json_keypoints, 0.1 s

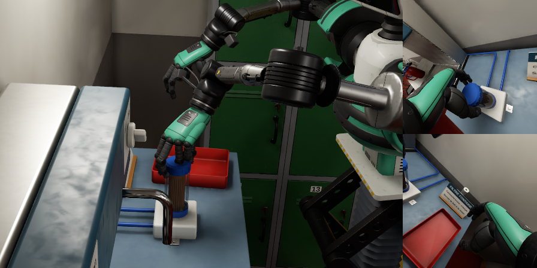R 433 -291 220, 0 0 -100, 100 8 0, 62, tips 15 8 124, 24 86 126, 6 85 125, -10 40 66, -21 39 60. L 483 -3 169, 0 0 -100, -78 -63 0, 67, tips 15 -6 124, 23 -87 126, 6 -88 126, -10 -40 65, -22 -39 58. Base. Camera 614 1205 885, -13 -88 -46, -99 12 5
{"right": {"points": [432.9, -292.0, 340.3, 391.7, -295.0, 220.4, 473.5, -288.0, 220.2], "thumb": [15.1, 8.2, 124.2], "index": [23.8, 85.7, 125.5], "middle": [5.8, 85.1, 125.3], "ring": [-9.8, 40.0, 66.3], "little": [-21.2, 39.1, 59.9]}, "left": {"points": [484.0, -3.7, 289.2, 449.8, -30.6, 169.3, 517.1, 24.1, 169.2], "thumb": [15.1, -5.8, 124.5], "index": [23.5, -87.3, 125.7], "middle": [6.4, -87.6, 125.6], "ring": [-9.7, -40.4, 64.6], "little": [-21.5, -39.2, 57.8]}, "base": [0.0, 0.0, 0.000]}

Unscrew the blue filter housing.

{"right": {"points": [433.1, -291.7, 340.2, 391.5, -294.8, 220.3, 474.0, -287.8, 220.0], "thumb": [15.3, 7.7, 124.3], "index": [23.7, 85.9, 125.5], "middle": [5.8, 85.2, 125.3], "ring": [-9.8, 40.0, 65.6], "little": [-21.0, 39.1, 60.0]}, "left": {"points": [482.8, -3.3, 288.9, 440.3, -10.4, 168.9, 524.7, 5.4, 168.9], "thumb": [15.1, -6.8, 124.5], "index": [23.5, -87.1, 125.7], "middle": [6.4, -87.4, 125.6], "ring": [-9.8, -40.3, 65.1], "little": [-21.4, -39.5, 59.1]}, "base": [0.0, 0.1, 0.000]}
